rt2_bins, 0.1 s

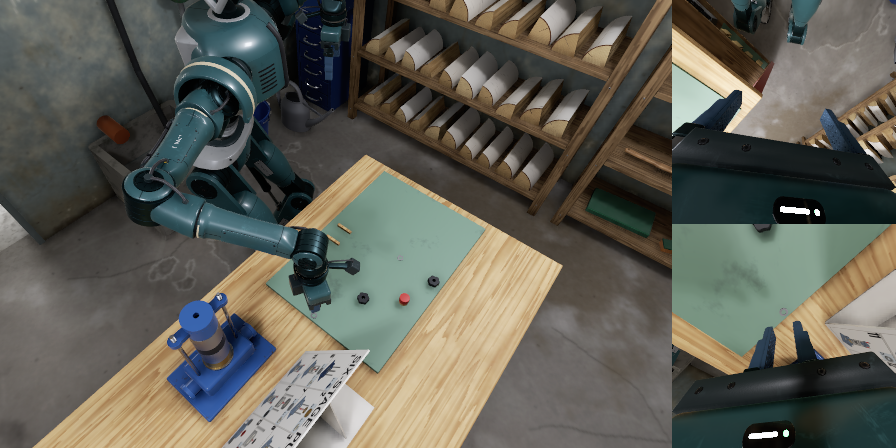R 341 -551 89, 0 0 -100, 49 -87 0, 26. L 271 97 273, 0 0 -100, 0 100 0, 110. Base. Camera 443 -971 937, -8 60 -79, 99 16 2

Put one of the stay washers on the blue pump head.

0 128 129 127 128 129 130 195 128 128 128 128 128 128 0 128 128 128
